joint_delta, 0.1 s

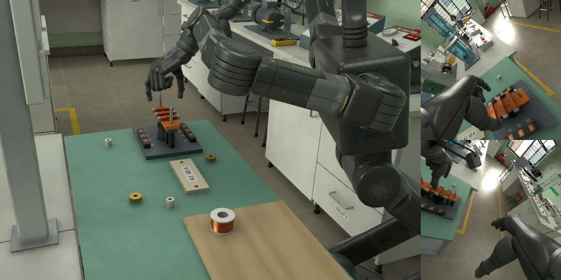R joints 13 124 23 126 105 -62 49, 414 -287 219, 0 0 -100, 100 0 0, 96, tips 15 -12 123, 21 106 124, 4 106 125, -13 107 122, -28 104 102. L joints 115 6 -86 86 67 -101 94, 553 -36 144, 0 0 -100, -95 -33 0, 48, tips 15 -4 125, 15 -90 125, 7 -43 74, -10 -41 66, -21 -39 60. Torso joints 171. Base. Camera 436 1139 556, -1 -91 -42, -100 0 2

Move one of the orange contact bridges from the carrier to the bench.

R502500501500501499499500 L478504474518488520528499t500500500i500500500m500500500r500500499l500500500 B500500500
